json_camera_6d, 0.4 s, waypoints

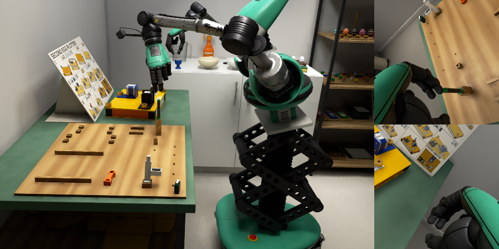R -55 -355 1720, -3 93 38, -99 2 -12, 13, tips 15 33 124, 24 61 125, 6 61 125, -10 40 66, -21 39 59. L -105 -137 1231, 9 81 58, -22 -56 80, 32, tips 15 -25 124, 24 -71 125, 6 -72 125, -10 -40 65, -22 -39 59. Base. Camera 1378, 3 -92 -38
{"right": {"position": [-0.055, -0.355, 1.720], "rotation": [0.119, 0.377, -0.918, -0.992, 0.017, -0.122], "gripper": 0.013, "thumb": [0.015, 0.033, 0.124], "index": [0.024, 0.061, 0.125], "middle": [0.006, 0.061, 0.125], "ring": [-0.010, 0.040, 0.066], "little": [-0.021, 0.039, 0.059]}, "left": {"position": [-0.105, -0.137, 1.231], "rotation": [-0.971, 0.201, -0.129, -0.222, -0.555, 0.802], "gripper": 0.032, "thumb": [0.015, -0.025, 0.124], "index": [0.024, -0.071, 0.125], "middle": [0.006, -0.072, 0.125], "ring": [-0.010, -0.040, 0.065], "little": [-0.022, -0.039, 0.059]}, "base": [0.000, 0.000, 0.000]}

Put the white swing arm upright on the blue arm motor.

{"right": {"position": [-0.055, -0.356, 1.719], "rotation": [0.119, 0.378, -0.918, -0.992, 0.016, -0.122], "gripper": 0.013, "thumb": [0.015, 0.033, 0.124], "index": [0.024, 0.061, 0.125], "middle": [0.006, 0.061, 0.126], "ring": [-0.010, 0.040, 0.066], "little": [-0.021, 0.039, 0.059]}, "left": {"position": [-0.096, -0.097, 1.135], "rotation": [-0.988, 0.120, -0.101, -0.148, -0.490, 0.859], "gripper": 0.026, "thumb": [0.015, -0.030, 0.123], "index": [0.024, -0.067, 0.125], "middle": [0.006, -0.068, 0.125], "ring": [-0.010, -0.040, 0.064], "little": [-0.021, -0.039, 0.058]}, "base": [0.000, 0.000, 0.000]}
